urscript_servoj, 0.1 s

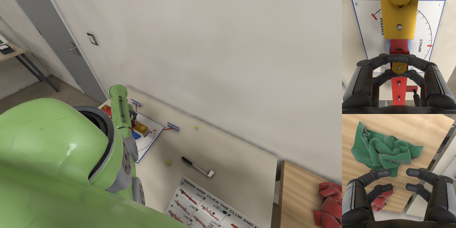R joints 72 -3 86 15 139 121 -42, 227 -644 195, 0 0 -100, -31 95 0, 28, tips 18 -22 130, 18 22 130, -18 22 130, -18 -22 130. L joints 48 -19 80 40 45 -127 -5, 359 508 162, -1 0 -100, -100 4 1, 0, tips 19 1 130, 18 -8 131, -18 0 131, -18 8 131. Torso joints 810. Base. Camera 97 37 849, 52 31 -79, 51 -86 0
servoj([1.2569, -0.0542, 1.5006, 0.2560, 2.4248, 2.1043, -0.7247]) # right
rq_move(198) # right
set_thumb([0.018, -0.022, 0.130]) # right
set_index([0.018, 0.022, 0.130]) # right
set_middle([-0.018, 0.022, 0.130]) # right
set_ring([-0.018, -0.022, 0.130]) # right
servoj([0.8381, -0.3237, 1.3994, 0.6947, 0.7789, -2.2161, -0.0946]) # left
rq_move(255) # left
set_thumb([0.019, 0.001, 0.130]) # left
set_index([0.018, -0.008, 0.131]) # left
set_middle([-0.018, 0.000, 0.131]) # left
set_ring([-0.018, 0.008, 0.131]) # left
set_torso([0.810])
set_base([0.000, 0.000, 0.0000])

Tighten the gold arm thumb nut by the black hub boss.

servoj([1.2581, -0.0559, 1.5023, 0.2565, 2.4251, 2.1046, -0.7261]) # right
set_index([0.018, 0.023, 0.131]) # right
set_middle([-0.018, 0.022, 0.131]) # right
set_ring([-0.018, -0.022, 0.131]) # right
servoj([0.8429, -0.3097, 1.3508, 0.7492, 0.8072, -2.2506, -0.4600]) # left
set_thumb([0.018, -0.008, 0.121]) # left
set_index([0.018, 0.017, 0.115]) # left
set_middle([-0.018, 0.017, 0.116]) # left
set_ring([-0.018, -0.018, 0.114]) # left
set_base([0.000, 0.000, -0.0001])
